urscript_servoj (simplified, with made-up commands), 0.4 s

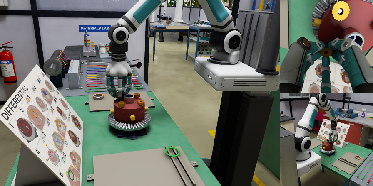R joints -17 31 101 0 48 -43, 576 164 142, 0 0 -100, 50 87 0, 22, tips 0 -19 146, 17 -5 146, 11 15 146, -13 15 146, -18 -7 146. Torso joints 693. Base. Camera 565 1079 513, -8 -92 -37, -100 8 2
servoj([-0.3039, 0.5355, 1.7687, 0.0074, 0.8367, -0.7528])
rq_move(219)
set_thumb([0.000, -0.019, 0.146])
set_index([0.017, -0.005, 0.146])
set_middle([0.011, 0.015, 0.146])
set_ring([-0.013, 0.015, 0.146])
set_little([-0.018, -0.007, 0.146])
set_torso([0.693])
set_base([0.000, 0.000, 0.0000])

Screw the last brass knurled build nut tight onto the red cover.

servoj([-0.3081, 0.5361, 1.7702, -0.0027, 0.8315, 0.1049])
rq_move(243)
set_thumb([0.000, -0.013, 0.143])
set_index([0.011, -0.002, 0.142])
set_middle([0.005, 0.011, 0.142])
set_ring([-0.007, 0.008, 0.142])
set_little([-0.010, -0.005, 0.142])
set_base([0.000, 0.000, -0.0003])
